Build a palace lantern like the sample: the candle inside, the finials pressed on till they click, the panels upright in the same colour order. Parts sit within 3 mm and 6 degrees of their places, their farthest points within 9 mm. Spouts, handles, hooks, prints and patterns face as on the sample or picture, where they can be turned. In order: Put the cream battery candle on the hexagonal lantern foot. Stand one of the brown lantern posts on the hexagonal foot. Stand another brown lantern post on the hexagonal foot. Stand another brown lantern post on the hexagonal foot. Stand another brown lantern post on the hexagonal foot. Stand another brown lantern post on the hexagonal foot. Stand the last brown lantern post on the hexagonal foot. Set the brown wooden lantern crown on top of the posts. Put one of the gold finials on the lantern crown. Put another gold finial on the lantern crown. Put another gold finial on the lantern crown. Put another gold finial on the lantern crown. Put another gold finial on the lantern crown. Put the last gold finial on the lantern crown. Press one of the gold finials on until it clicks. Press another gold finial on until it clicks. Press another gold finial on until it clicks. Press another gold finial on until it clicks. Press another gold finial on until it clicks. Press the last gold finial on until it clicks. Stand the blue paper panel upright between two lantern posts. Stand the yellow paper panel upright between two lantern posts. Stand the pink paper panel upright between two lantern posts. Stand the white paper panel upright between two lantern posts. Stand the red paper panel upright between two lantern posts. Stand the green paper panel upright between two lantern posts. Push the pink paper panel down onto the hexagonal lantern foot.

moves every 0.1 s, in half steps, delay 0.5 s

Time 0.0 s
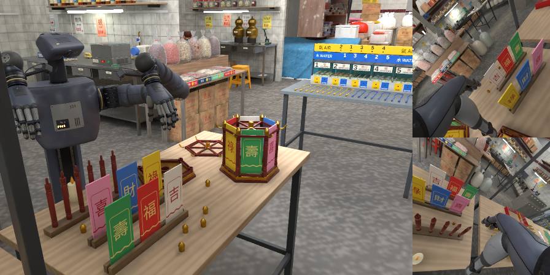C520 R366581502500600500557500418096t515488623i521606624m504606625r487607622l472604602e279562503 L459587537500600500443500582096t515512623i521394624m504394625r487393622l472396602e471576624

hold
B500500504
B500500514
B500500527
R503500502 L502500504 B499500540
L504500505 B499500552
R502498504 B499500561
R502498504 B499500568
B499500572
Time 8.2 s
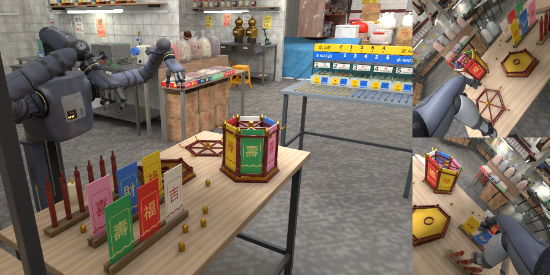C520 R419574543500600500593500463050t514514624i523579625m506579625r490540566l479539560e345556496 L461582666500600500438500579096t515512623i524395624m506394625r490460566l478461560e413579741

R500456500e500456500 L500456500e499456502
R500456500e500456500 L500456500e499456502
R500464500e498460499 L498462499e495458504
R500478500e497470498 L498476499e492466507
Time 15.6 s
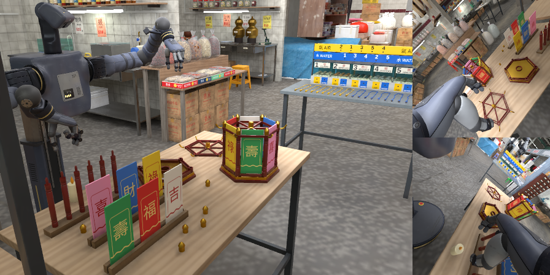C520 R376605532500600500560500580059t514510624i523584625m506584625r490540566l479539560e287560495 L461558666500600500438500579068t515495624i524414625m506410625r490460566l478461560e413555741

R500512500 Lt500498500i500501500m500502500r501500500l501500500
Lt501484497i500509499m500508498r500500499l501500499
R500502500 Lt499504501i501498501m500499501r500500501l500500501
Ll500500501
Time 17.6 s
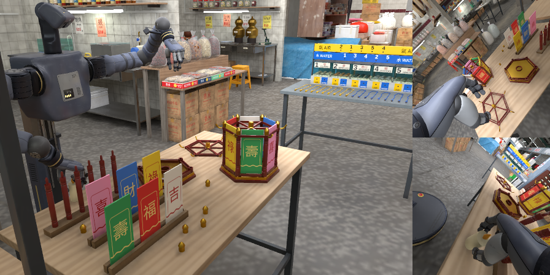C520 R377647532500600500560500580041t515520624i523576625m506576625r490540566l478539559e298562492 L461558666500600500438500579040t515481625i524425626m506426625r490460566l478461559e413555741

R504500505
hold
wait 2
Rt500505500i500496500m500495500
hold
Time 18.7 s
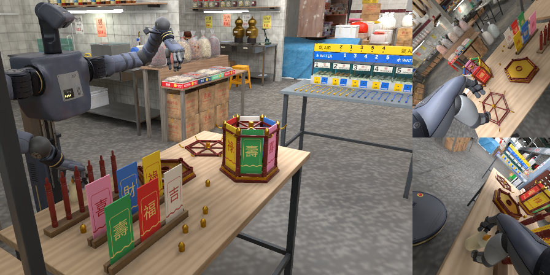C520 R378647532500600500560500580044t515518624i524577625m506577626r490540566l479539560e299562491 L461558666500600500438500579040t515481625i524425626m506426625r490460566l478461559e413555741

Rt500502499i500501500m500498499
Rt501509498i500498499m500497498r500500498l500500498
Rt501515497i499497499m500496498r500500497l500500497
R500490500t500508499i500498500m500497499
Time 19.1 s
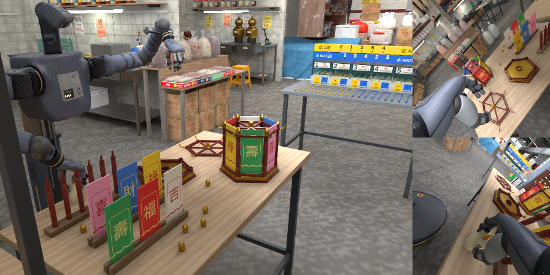C520 R378647532500600500560500580032t515523624i524571625m506570626r490540566l479539560e299562491 L461558666500600500438500579040t515481625i524425626m506426625r490460566l478461559e413555741

R499470502t500508499i500497500m500496499r500500497l501500497
R504450514i500496499m500495498r500500497
R509438533500502500500t500510498i499494499m500493498l501501498
R522444557500504500500t500511498r500500497l500500498
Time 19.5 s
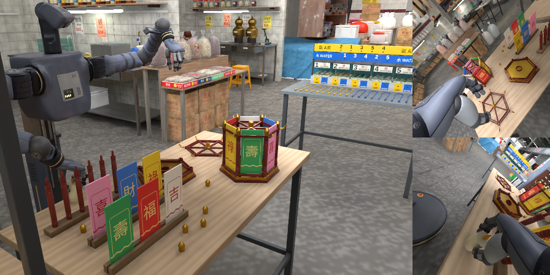C520 R378647532500600500560500580031t515523624i524570625m506568625r490540566l479539559e299562491 L461558666500600500438500579040t515481625i524425626m506426625r490460566l478461559e413555741

R540466579500506500500t501512497i499494499m500493498l500500498e563490483 Le498500499
R559482585500508500500t501514497m500492498r500501497l500500498e601486478 Le498500499
R575486578500510500500t501515496i499494498l500501498e624486482
R584486567502510501500r500501498
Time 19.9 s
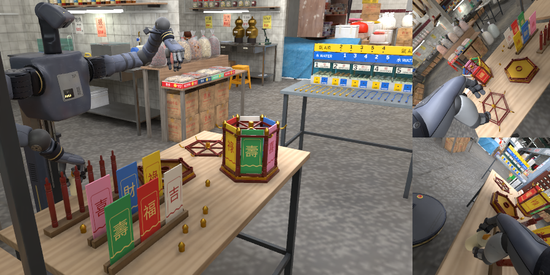C520 R378640534500600500561500580030t515525624i524570625m506569625r490540562l479539555e296561492 L461558666500600500438500579040t515481625i524425626m506426625r490460566l478461559e413555741

R589484561503508499500m500492497r500501498
R591486558501508498500l500501499
R591486558500510500500
R592488556500510500500r499501499l500501499e614494534
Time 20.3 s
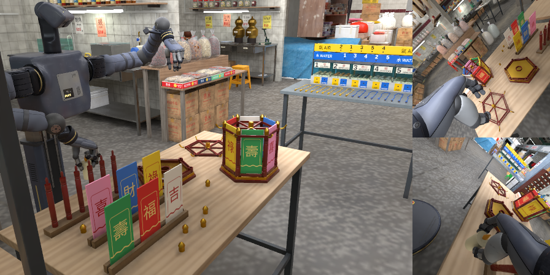C520 R388633551500600499564501576029t515525624i524569625m506568626r490540559l479540553e309559489 L461558666500600500438500579040t515481625i524425626m506426625r490460566l478461559e413554741

R594486557501508498500e608492542
R595486555501508498500e597496545
R594486552501508498500e589500549
R596486542500510500500e579498551
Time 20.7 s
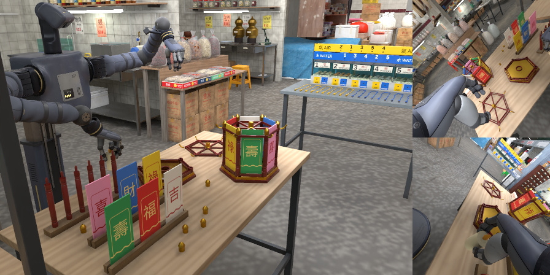C520 R408629564500600500569500572029t515525624i523570625m506568626r490541557l478541552e337557490 L461558666500600500438500579040t515481625i524425626m506426625r490460566l478461559e413555741

R601486529498510499500e571494553
R598498511499508497500
R586518495501506498500
R560536488501506498500
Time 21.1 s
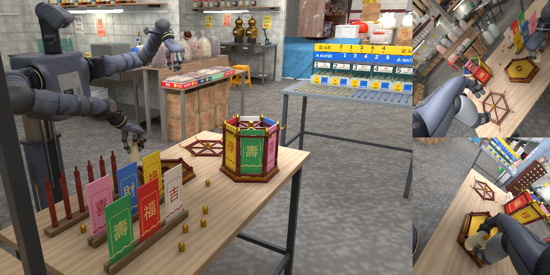C520 R429627577500600500573500568029t515525624i523569625m506568626r490542556l478542551e361556499 L461558666500600500438500579040t515481625i524425626m506426625r490460566l478461559e413555741

R528544491
R507536495
R499524497
R498512499
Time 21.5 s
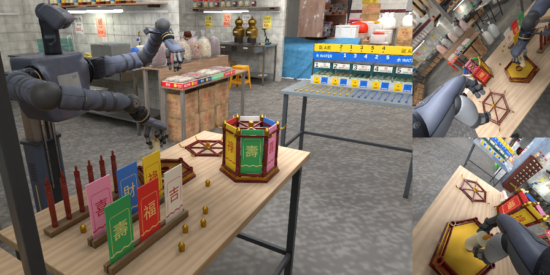C520 R450626583500600500578500563029t515525624i523569625m506568626r490542556l478542551e377556510 L461558666500600500438500579040t515481625i524425626m506426625r490460566l478461559e413555741

hold
hold
hold
hold
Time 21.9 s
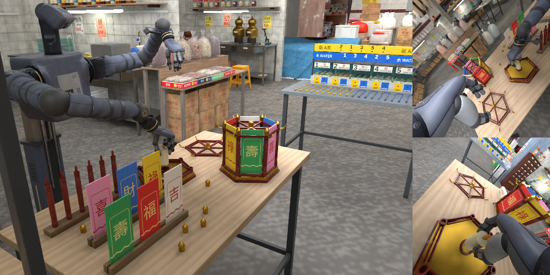C520 R456634581500600500579500561029t515525624i523569625m506568626r490542556l478542551e381562514 L461558666500600500438500579040t515481625i524425626m506426625r490460566l478461559e413555741

R500506496
R501514491
R500518493e500502500
R499516497 Le495496504
R500516500
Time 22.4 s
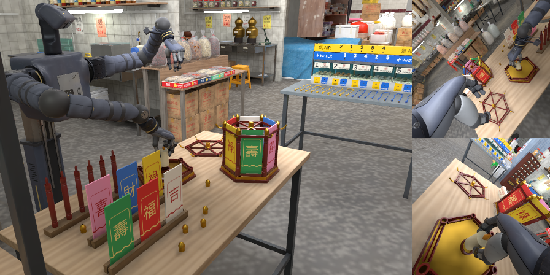C520 R456635581500600500579500561029t515525624i523569625m506568626r490542556l478542551e381563514 L461558666500600500438500579040t515481625i524425626m506426625r490460566l478461559e413555741

R500516500
R500514500
R500508500
R498504499
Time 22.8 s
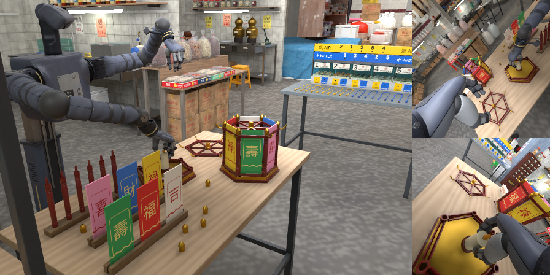C520 R456638580500600500579500561029t515525624i523569625m506568626r490542556l478542551e381564514 L461558666500600500438500579040t515481625i524425626m506426625r490460566l478461559e413555741

hold
hold
Rt500511498i500495500m500494498r500501500
R500498500t500504500i500498500m500498500
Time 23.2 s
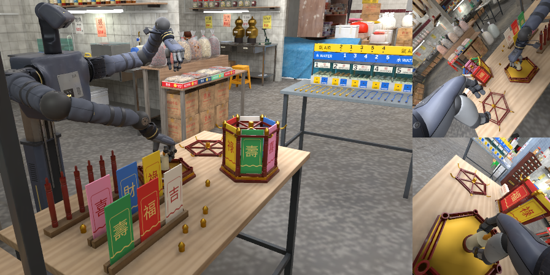C520 R456641580500600500579500561029t515525624i523569625m506568626r490542556l478542551e381565515 L461558666500600500438500579040t515481625i524425626m506426625r490460566l478461559e413555741

Rt500499500i500501500m500501500r500499500
Rt500498500i500502500m500502500r500499500
Rt500497500i500504500m500503500
R500496500t500496500i500504500m500504500
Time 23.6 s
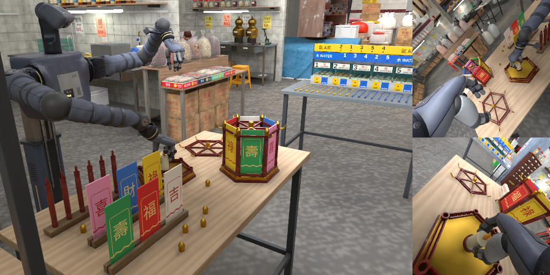C520 R456641580500600500579500561029t515525624i523570625m506568626r490542556l478542551e381566515 L461558666500600500438500579040t515481625i524425626m506426625r490460566l478461559e413555741

R500482500t500492500i500508500m500509500r500500503l500499504
R500464500i500505500m500508499r500499503l500499503
R498442499r500499507l501498506
R498424499i500501500l501499503
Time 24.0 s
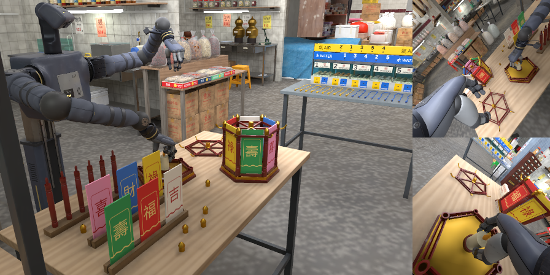C520 R456641580500600500579500561033t515523625i524571625m506570626r490541556l478542551e381565515 L461558666500600500438500579040t515481625i524425626m506426625r490460566l478461559e413555741

R494410494l500500503
R486408485499504502500r500500502l500500502e479450481
R469420461499510502500r500500502e461448468 Le500502500
R454438441500514500500r500500502e438460452
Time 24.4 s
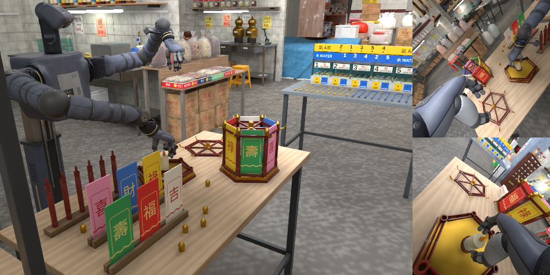C520 R456637580500600500579500561046t515516625i524578625m506578626r490541558l478541553e381564514 L461558666500600500438500579040t515481625i524425626m506426625r490460566l478461559e413555741

R439462425500516500500l501500501e421478445
R434476418500518500500r500500501e415482448
R433484417500518500500
R434484418501518503500
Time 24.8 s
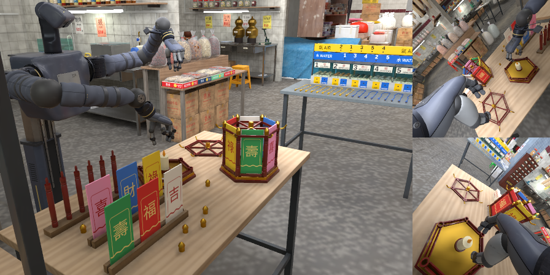C520 R454616578500600499580500560050t515515625i524579625m506580625r490540564l478540558e378554511 L461558666500600500438500579040t515481625i524425626m506426625r490460566l478461559e412554741

R434486418501520503500
R434484418500520500500
R434486418500518500500e397502477
R434486418499518502500
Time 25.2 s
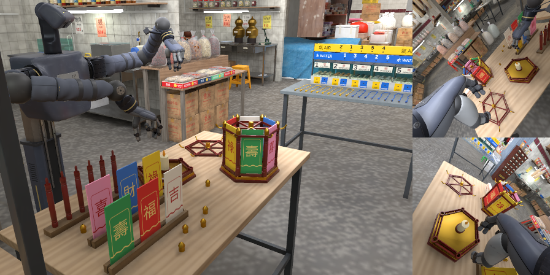C520 R441609561501600499587499549050t515515625i524579625m506580625r490540566l479540559e361548500 L461558666500600500438500579040t515481625i524425626m506426625r490460566l478461559e413555741

R434484418499520502500
R434484418499520502500
R434484418499518502500
R434484418500518500500
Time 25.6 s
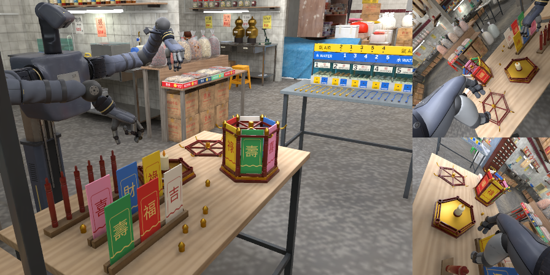C520 R426605543501600500594499535050t515515625i524579625m506580625r490540566l479540559e339549491 L461558666499600500438500579040t515481625i524425626m506426625r490460566l478461559e413555741

R434486418500520500500
R434486418501520503500
R434484418499518502500
R434484418500518500500
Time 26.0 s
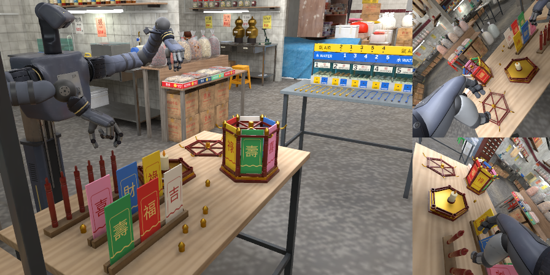C520 R414602526501600500597500523050t515515625i524579625m506580625r490540566l479540559e317552489 L461558666500600500438500579040t515481625i524425626m506426625r490460566l478461559e413555741

R434484418500520500500
R436490419499520502500e450526526
R445514431499516502500
R460538449500512500500
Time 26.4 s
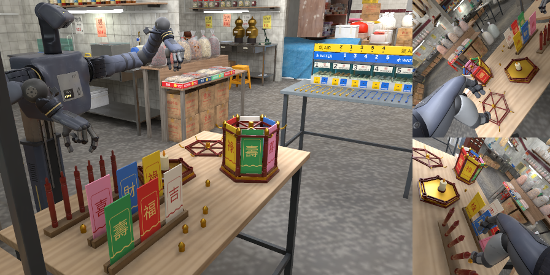C520 R397598506500600500600500506050t515515625i524579625m506580625r490540566l479540559e297557492 L461558666500600500438500579040t515481625i524425626m506426625r490460566l478461559e413555741

R478548471
R493542492
R500528500
R502514501
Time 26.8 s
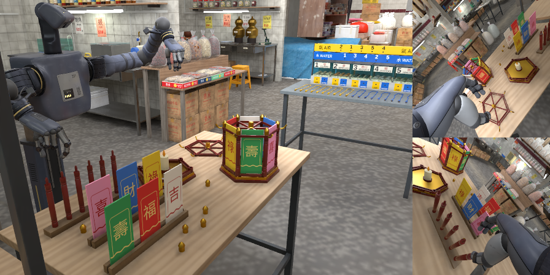C520 R383596488501600500600499492050t515515625i524579625m506580625r490540566l479540559e283563498 L461558666500600500438500579040t515481625i524425626m506426625r490460566l478461559e413555741

R500506500
hold
hold
hold
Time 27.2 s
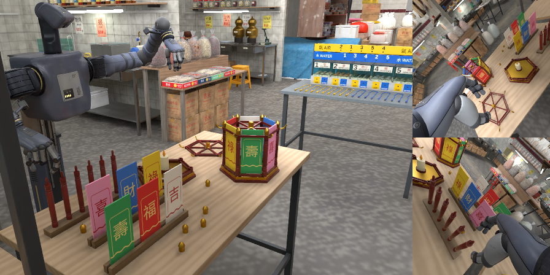C520 R379606483500600500599500488050t515515625i524579625m506580625r490540566l479540559e278565501 L461558666500600500438500579040t515481625i524425626m506426625r490460566l478461559e413555741

R504514500t500509500i500492500m500492500
R504532500t500512500i500488500m500488500
R503550499t500507500i500493500m500492500
R501562498t500505499m500498500
R500570500t500502500i500498500m500498500
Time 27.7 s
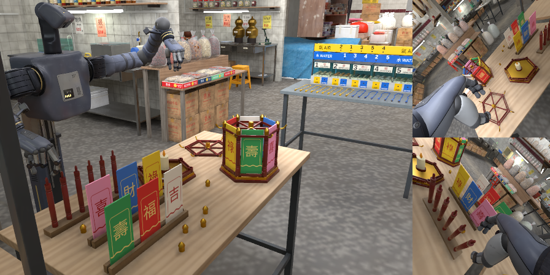C520 R379607483500600500599500488050t515515625i524579625m506580625r490540566l479540559e278565501 L461558666500600500438500579040t515481625i524425626m506426625r490460566l478461559e413555741

R500570500t500503500e506502497
R499558502t501507499i499495499m500495499r500500498l500500499
R500542500t500502500i500499500m500499500r500500501l500499501
R498534499t500499500r500500501
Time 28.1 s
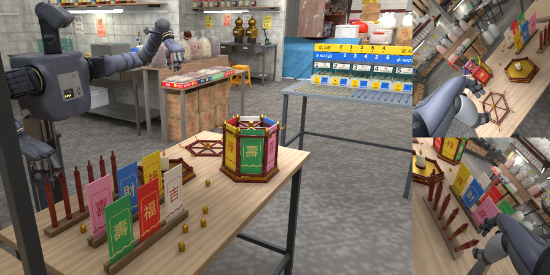C520 R380613483500600500599500488031t515524625i524569625m506570625r490540566l479540559e278564500 L461558666500600500438500579040t515481625i524425626m506426625r490460566l478461559e413555741

R498526499m500501501r500500501
R500518500
R502510501
R499506502
